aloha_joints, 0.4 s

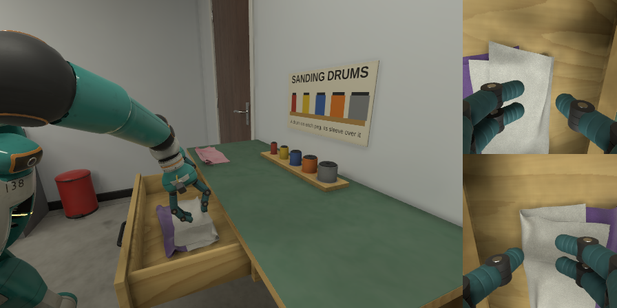R joints 102 49 -96 97 -106 62 76, 554 -117 839, 29 0 -96, -96 0 -29, 28, tips 0 -23 145, 12 22 147, -12 22 146. L joints 83 47 -69 96 -119 78 69, 558 114 838, 32 0 -95, 95 0 32, 28, tips 0 23 145, 12 -22 147, -12 -22 147. Torso joints 452. Base. Camera 479 -662 1160, 31 91 -28, 94 -34 -5
[1.440, 0.812, -1.211, 1.678, -2.083, 1.369, 1.204, 0.22, 0.000, 0.023, 0.145, 0.012, -0.022, 0.147, -0.012, -0.022, 0.147, 1.773, 0.861, -1.681, 1.687, -1.848, 1.074, 1.324, 0.22, 0.000, -0.023, 0.145, 0.012, 0.022, 0.147, -0.012, 0.022, 0.146, 0.452, 0.000, 0.000, 0.000]

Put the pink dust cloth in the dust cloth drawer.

[1.486, 0.832, -1.166, 1.692, -1.936, 1.465, 1.172, 0.23, 0.000, 0.023, 0.145, 0.012, -0.022, 0.147, -0.012, -0.022, 0.147, 1.819, 0.889, -1.641, 1.711, -1.700, 1.160, 1.260, 0.22, 0.000, -0.023, 0.145, 0.012, 0.023, 0.147, -0.012, 0.022, 0.146, 0.452, 0.000, 0.000, 0.000]
